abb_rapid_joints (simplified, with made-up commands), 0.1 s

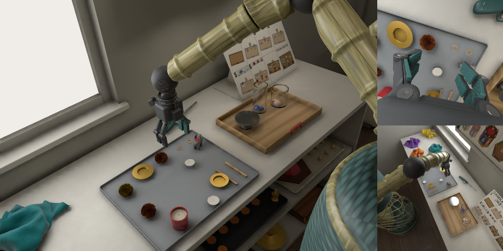R joints 125 16 37 92 -49 -55 45, 802 -66 117, 0 0 -100, 2 -100 0, 87. Torso joints 605. Base. Camera 4 439 876, 64 -46 -61, -63 -77 -8
MoveAbsJ [125.5,15.5,37.2,91.9,-48.9,-55.3,45.0], v10, fine, tool0;
g_MoveTo 87.3;
Set_torso [605.3];
Set_base [0.0,0.0,0.0];

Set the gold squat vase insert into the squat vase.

MoveAbsJ [123.3,11.3,39.1,88.4,-47.9,-55.8,46.3], v300, fine, tool0;
